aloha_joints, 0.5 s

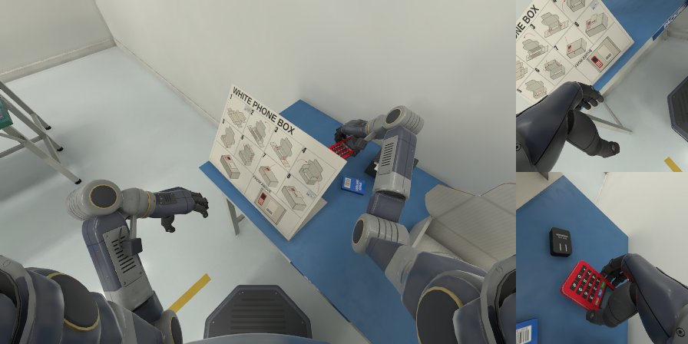R joints 19 41 2 66 24 -78 -55, 621 -322 869, 8 -12 -99, 84 54 0, 59, tips 15 7 125, 21 81 125, 4 81 125, -13 80 121, -27 77 109. L joints 45 1 -21 124 41 -113 -63, 328 191 894, 0 0 -100, -50 86 0, 77, tips 15 0 124, 21 -93 126, 4 -93 125, -13 -94 122, -27 -95 107. Torso joints 595. Base. Head 0 55. Camera 107 -1 1445, 57 0 -82, 0 -100 0
[0.779, 0.009, -0.369, 2.167, 0.714, -1.974, -1.095, 0.81, 0.015, 0.000, 0.124, 0.021, -0.093, 0.126, 0.004, -0.093, 0.125, -0.013, -0.094, 0.122, -0.027, -0.095, 0.107, 0.337, 0.711, 0.031, 1.144, 0.424, -1.358, -0.968, 0.61, 0.015, 0.007, 0.125, 0.021, 0.081, 0.125, 0.004, 0.081, 0.125, -0.013, 0.080, 0.121, -0.027, 0.077, 0.109, 0.595, 0.000, 0.000, 0.000, -0.001, 0.959]

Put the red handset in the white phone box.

[0.779, 0.010, -0.369, 2.166, 0.714, -1.973, -1.095, 0.81, 0.015, -0.001, 0.124, 0.021, -0.093, 0.126, 0.004, -0.093, 0.125, -0.013, -0.093, 0.122, -0.028, -0.095, 0.108, 0.383, 0.410, 0.074, 1.772, 0.301, -1.600, -0.691, 0.46, 0.016, 0.049, 0.115, 0.020, 0.054, 0.119, 0.004, 0.071, 0.123, -0.012, 0.074, 0.120, -0.027, 0.077, 0.109, 0.595, 0.000, 0.000, 0.001, -0.001, 0.959]
